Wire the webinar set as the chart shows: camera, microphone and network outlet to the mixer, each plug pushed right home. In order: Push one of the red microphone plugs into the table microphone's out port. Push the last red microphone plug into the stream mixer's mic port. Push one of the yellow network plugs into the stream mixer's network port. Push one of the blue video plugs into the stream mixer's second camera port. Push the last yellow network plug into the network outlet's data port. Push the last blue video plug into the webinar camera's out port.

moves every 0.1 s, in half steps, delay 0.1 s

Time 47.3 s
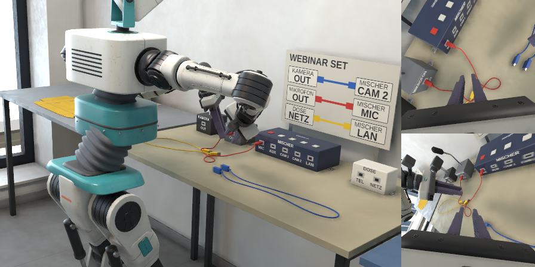C516 R532629699484559579557571459027e536562576 L529642741533594499482506402021e439604760

L510520504494476510500e520484494
R500500500 L508528503496484507500
L504528500498490503500
L500522500
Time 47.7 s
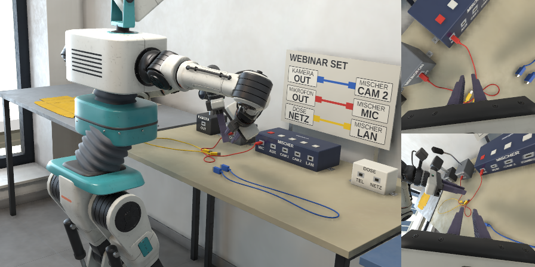C516 R532629699484559579557571459027e536562576 L531646742525597500500500400021e444601757

L500510500
hold
hold
L498520499
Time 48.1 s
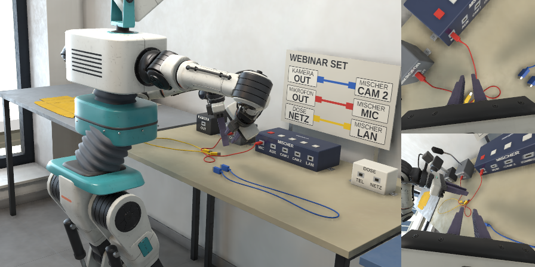C516 R532629699484559579557571459027e536562576 L531649742524597501502500400021e444602757

L496536500500498500500
L497534501
L500522500
L500518500
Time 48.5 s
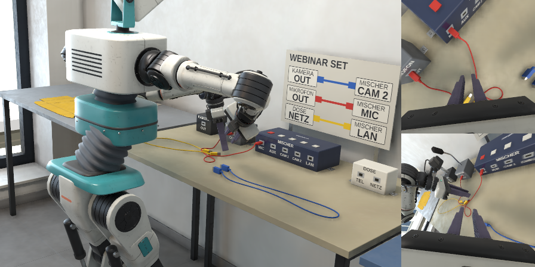C516 R532629699484559579557571459027e536562576 L531655742524597501503500400021e442604756

L501518498
L501512491
L500504481
L501498477
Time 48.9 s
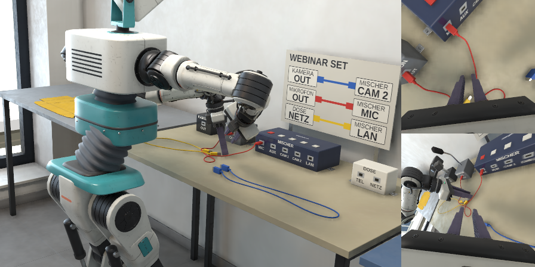C516 R532629699484559579557571459027e536562576 L531658741524597501503500400021e442605755

L500498478
L495500485
L489500495
L483500501
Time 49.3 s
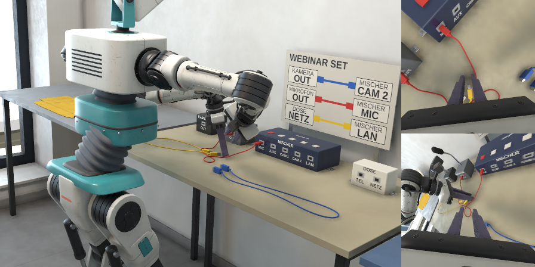C516 R532629699484559579557571459027e536562576 L530658737525597501503500400021e442606754

L478500500
L476500501
L476500501
hold
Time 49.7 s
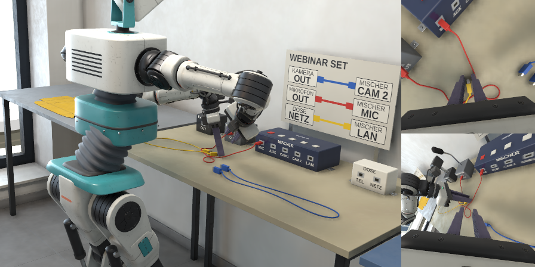C516 R532629699484559579557571459027e536562576 L526658737525597501503500400021e439608756

L496502500
hold
hold
L500500500500500500479
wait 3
